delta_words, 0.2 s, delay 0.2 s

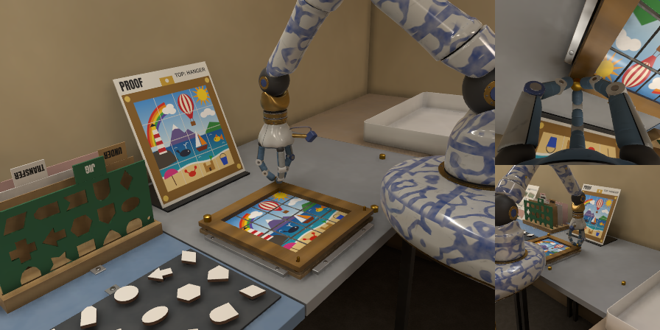R 52 454 1034, 0 100 0, -75 0 -66, 13, tips 0 -17 145, 12 6 145, -12 6 145. Base. Camera 1321, -2 37 93, 100 6 0

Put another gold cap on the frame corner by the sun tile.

R down 4 close 13t500507497i491495496m509495496
